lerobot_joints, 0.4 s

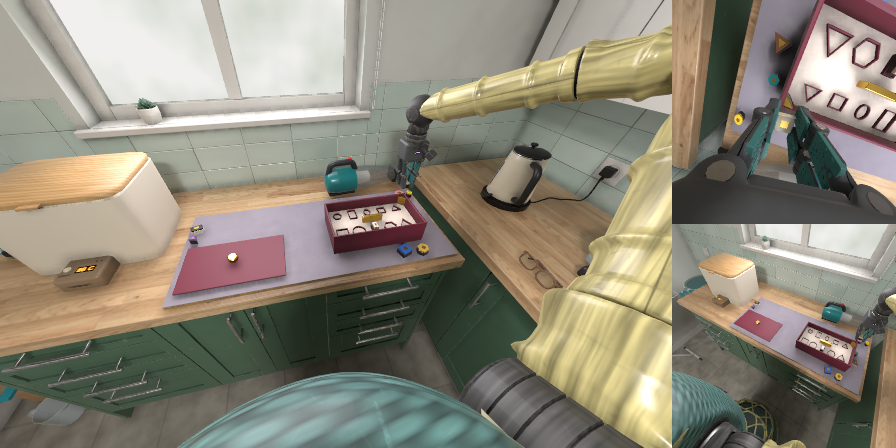R joints 150 50 15 99 -58 -67 22, 706 -508 151, 0 -1 -100, 7 100 -1, 21. Torso joints 637. Base. Head -20 42. Camera 128 -30 582, 70 -26 -67, -35 -94 0
{"j1.pos": 150.5, "j2.pos": 50.3, "j3.pos": 14.7, "j4.pos": 99.2, "j5.pos": -57.6, "j6.pos": -66.9, "j7.pos": 21.9, "grip.pos": 19, "t1.pos": 637.3, "forward.pos": 0.0, "left.pos": 0.0, "turn_left.pos": 0.0, "pan.pos": -20.3, "tilt.pos": 42.2}

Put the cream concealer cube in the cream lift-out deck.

{"j1.pos": 151.0, "j2.pos": 46.2, "j3.pos": 15.9, "j4.pos": 106.4, "j5.pos": -56.2, "j6.pos": -63.1, "j7.pos": 32.8, "grip.pos": 10, "t1.pos": 637.1, "forward.pos": 0.0, "left.pos": 0.1, "turn_left.pos": 0.0, "pan.pos": -20.3, "tilt.pos": 42.2}
